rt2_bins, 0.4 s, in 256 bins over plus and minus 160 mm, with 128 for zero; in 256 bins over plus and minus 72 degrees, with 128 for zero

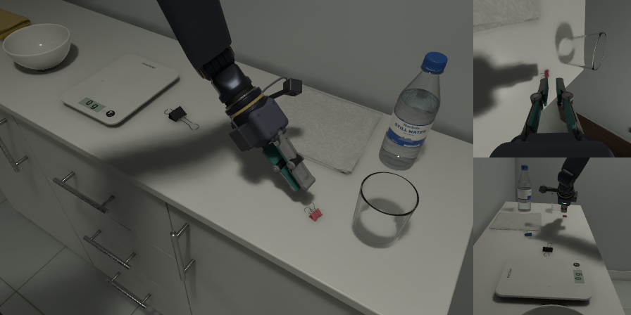R 609 -15 859, 48 -56 -68, 37 -58 73, 14. Camera 435 -396 1329, 13 68 -72, 98 -20 -1

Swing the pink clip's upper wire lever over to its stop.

0 131 122 113 127 128 125 217
